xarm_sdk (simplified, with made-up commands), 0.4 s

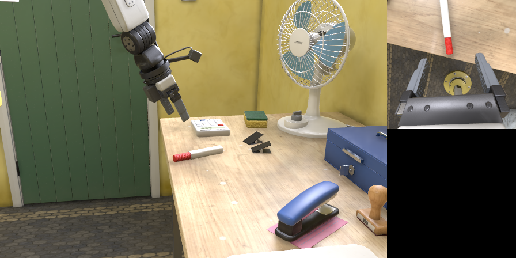R 516 205 127, 42 11 -90, 35 -93 5, 68. Camera 437 -625 352, 14 94 -30, 99 -14 0
arm.set_servo_cartesian([516.1, 204.9, 126.7, 176.7, -25.5, 22.0])
arm.set_gripper_position(850)

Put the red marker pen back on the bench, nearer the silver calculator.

finish()
